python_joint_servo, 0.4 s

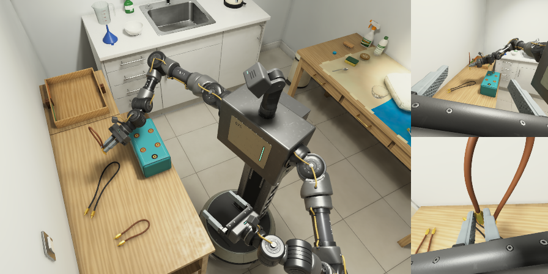R joints 50 88 -79 118 8 -32 -94, 552 -513 268, 92 -3 -38, -3 -100 0, 15. L joints 60 49 -22 120 -51 31 -99, 454 146 552, 2 -100 -7, -98 -1 -19, 110. Torso joints 833. Base. Camera 795 397 1428, -44 -43 -78, -73 68 4
right.servo_j([0.872, 1.534, -1.382, 2.067, 0.139, -0.553, -1.639])
right.gripper.move(0.015)
left.servo_j([1.054, 0.858, -0.380, 2.095, -0.884, 0.545, -1.736])
left.gripper.move(0.110)
torso.move(0.833)
base.move(0.000, 0.000, 0.000)

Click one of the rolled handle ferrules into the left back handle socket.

right.servo_j([0.888, 1.546, -1.365, 2.080, 0.103, -0.556, -1.617])
right.gripper.move(0.000)
